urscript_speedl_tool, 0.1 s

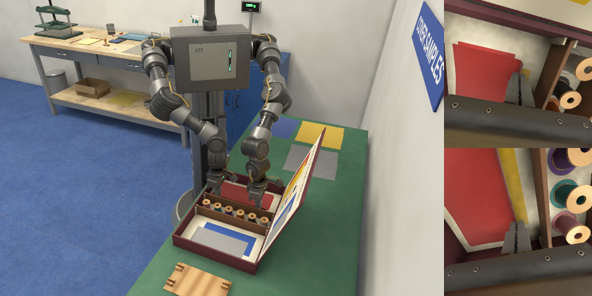R -16 928 1020, 0 100 0, -39 0 -92, 2. L 157 928 946, 8 100 -4, -40 0 -92, 2. Base. Camera 1752, 0 56 83, 100 0 0

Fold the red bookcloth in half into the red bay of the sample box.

speedl(in_tool([0.001, 0.000, 0.000, -0.03, -0.07, 0.00]), a=5) # right
rq_move(216) # right
speedl(in_tool([0.000, 0.003, 0.003, 0.00, 0.00, 0.00]), a=5) # left
rq_move(216) # left
set_base([0.000, 0.000, 0.00])
